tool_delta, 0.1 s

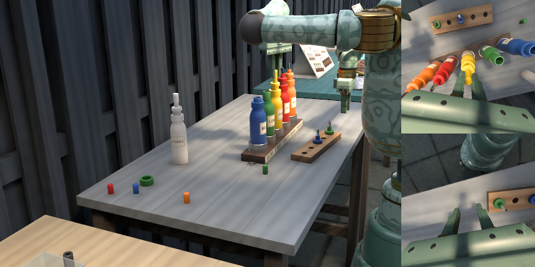R 520 496 1664, -1 100 -1, -49 -1 -87, 37. L 247 335 1601, 0 100 1, -86 1 -51, 15. Base. Camera 593, -2 32 95, 100 5 0

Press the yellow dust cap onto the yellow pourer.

R500500500 L499500500500500500540 B500500500
